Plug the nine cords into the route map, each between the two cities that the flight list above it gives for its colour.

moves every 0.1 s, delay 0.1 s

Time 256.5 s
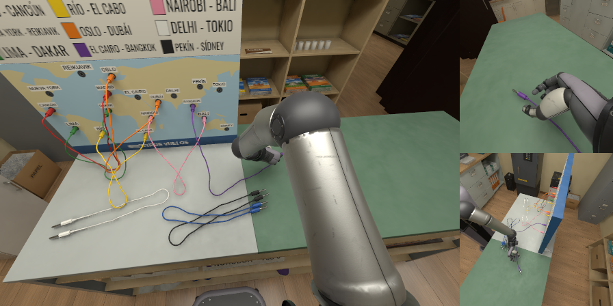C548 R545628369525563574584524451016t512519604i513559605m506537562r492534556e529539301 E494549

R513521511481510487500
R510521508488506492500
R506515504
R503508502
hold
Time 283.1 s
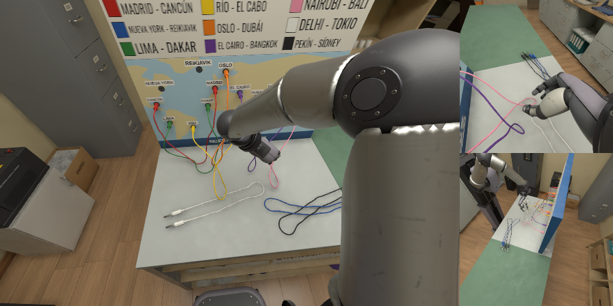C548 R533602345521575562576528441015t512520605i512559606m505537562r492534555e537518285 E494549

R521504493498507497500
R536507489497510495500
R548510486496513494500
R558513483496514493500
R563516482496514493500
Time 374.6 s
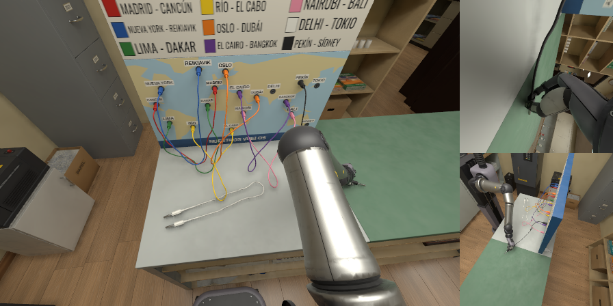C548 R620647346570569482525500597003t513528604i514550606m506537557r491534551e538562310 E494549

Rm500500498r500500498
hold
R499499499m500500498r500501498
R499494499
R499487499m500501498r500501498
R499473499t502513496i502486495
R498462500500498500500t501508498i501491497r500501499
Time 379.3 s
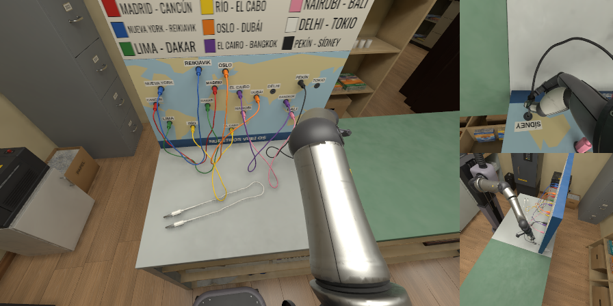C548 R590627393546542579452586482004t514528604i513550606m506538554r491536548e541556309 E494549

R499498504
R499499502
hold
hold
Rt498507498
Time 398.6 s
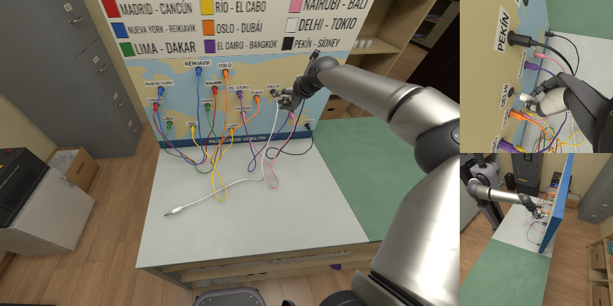C548 R544585391431539562550587501003t514528604i515550605m506537552r491536547e581543291 E494549

hold
R498499499
R498499498
hold
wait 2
R499498501t504518493i502482492
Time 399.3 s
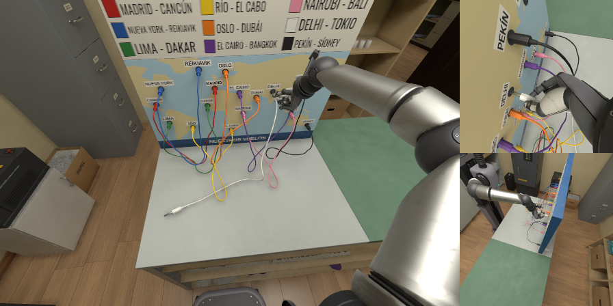C548 R544585391431539562550587501003t515528604i515550605m506537552r491536547e581543291 E494549

R500498503t504527487i504473486m500500501
Rt504530485i504471484
R499499503
R499499504
R498499508i506471484m500500499
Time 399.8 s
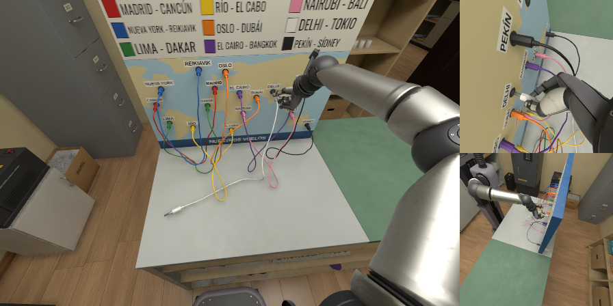C548 R544585392431539562550587501002t515529604i514549605m506537553r491536547e580543291 E494549

R497499512
R495499514
R495499515
R495498514
R494498516
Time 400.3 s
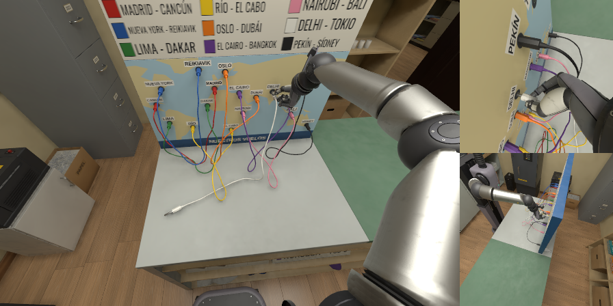C548 R543584396431539561550587501002t513529604i513550605m506537552r491536547e577544295 E494549

R493498518
R493499516t507527487
hold
R494498508501500500500t504527486
hold
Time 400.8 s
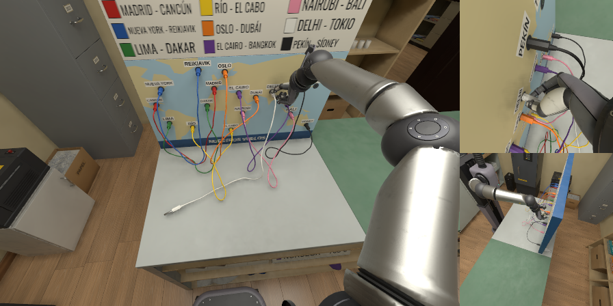C548 R543584399432540561550586500001t512530603i513551605m506537552r491536547e573546298 E494549

hold
hold
R496499502
R497499498
R498499495
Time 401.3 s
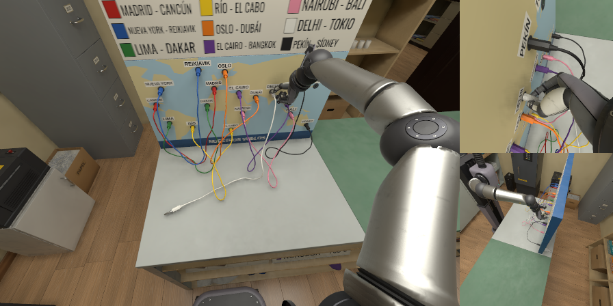C548 R543584399432540561550586500001t511531603i513552606m506537552r491536547e572546298 E494549

R499499494t504520492i505475489e510500494
Rt501507498i502491498
R498498495t499500500i500501500
Rt499499500i500502500
Rt498498499i499503499
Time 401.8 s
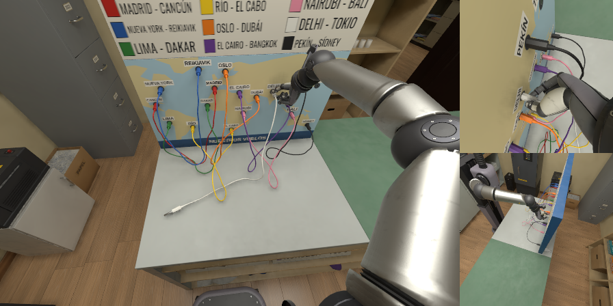C548 R543584397432539562550586501004t512529604i513553606m506537552r491536547e575545295 E494549

Rt499496499i500503499
Rt500494500i500503499m500499504r500499504
Rt501495501m499500506
Rt501496501i500501500m499500506r500499504
Rt501498501m500500505r500499504
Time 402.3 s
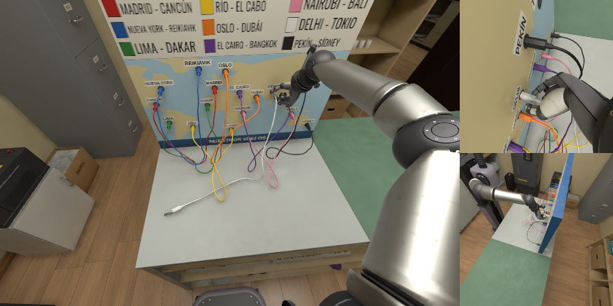C548 R543583396432539562550587501011t512523603i513558605m505537557r491535551e576545295 E494549

Rm500500502r500499504
Ri500499500m500500502
Rm500500502
hold
Rm500500502
R500499498t501498500i500501500
R503497495t500498500
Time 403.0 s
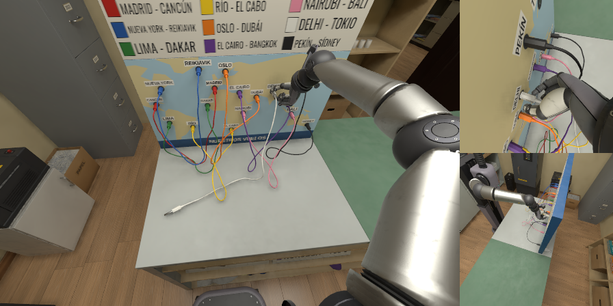C548 R543584396432539562550586501012t512522604i513557605m505536562r491534555e576545295 E494549

R507495490
R512490481
R514486471501498499500
R506484458504489498500
R493483448508480496500
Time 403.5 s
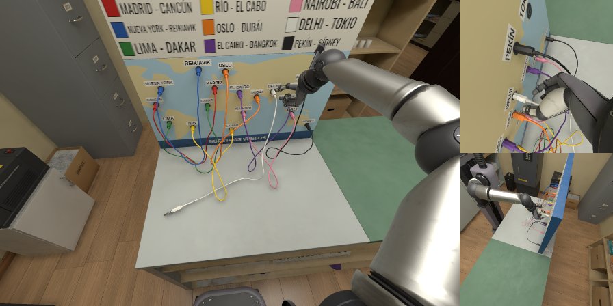C548 R547581390431539561551586502015t512520604i513558605m505537562r491534555e581543290 E494549

R478484442511472495500e539504460
R468486441513469494500e535509464
R460490442514468494500e529513470
R455494445515468494500
R451500448516468495500
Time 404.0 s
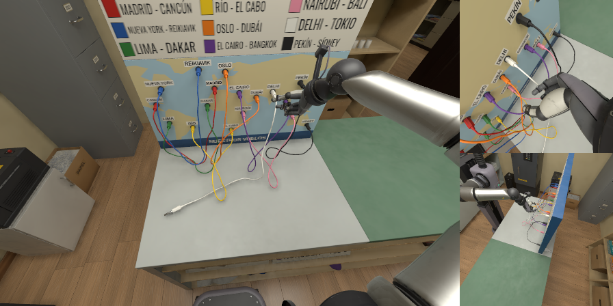C548 R537576368415537539550580534015t512520604i513558605m505537562r491534555e594543276 E494549

R449506450516469495500
R447512454517469495500
R446518457518469495500
R445523460519469495500
R445528463520470495500e495505512
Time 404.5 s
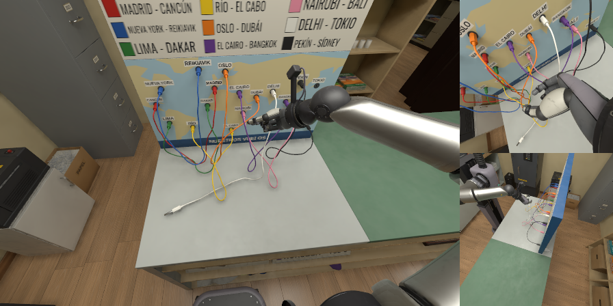C548 R517579349408538510534564569015t512520604i513558605m505537562r491534555e599547272 E494549

R445532466520470494500e491503518
R445535468520471494500
R445539471521471494500
R446541473521471494500
R448545475521471493500
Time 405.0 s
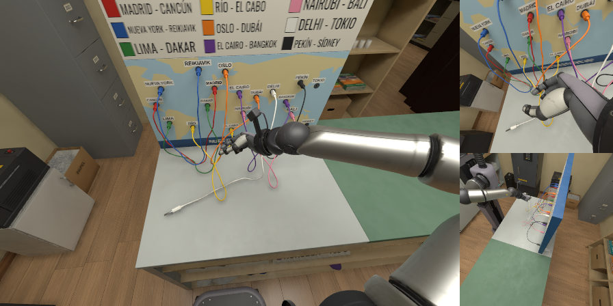C548 R496593336413546485506540592015t512520604i513558605m505537562r491534555e595547279 E494549

R449547476521471493500
R451550477521472493500
R453552479521472493500
R455554481521472492500
R458555484520474492500
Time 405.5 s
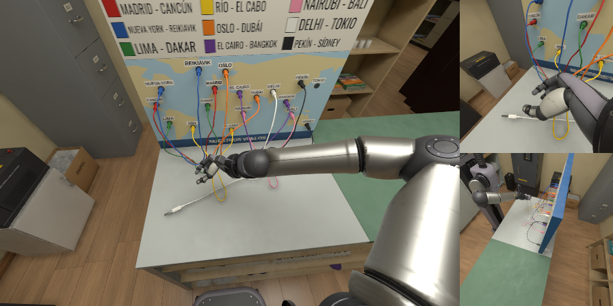C548 R478613327428561469471514595015t512520604i513558605m505537562r491534555e583553294 E494549

R465553486516479494500
R472549488512485496500
R481541491507491497500
R488532493
R493520496
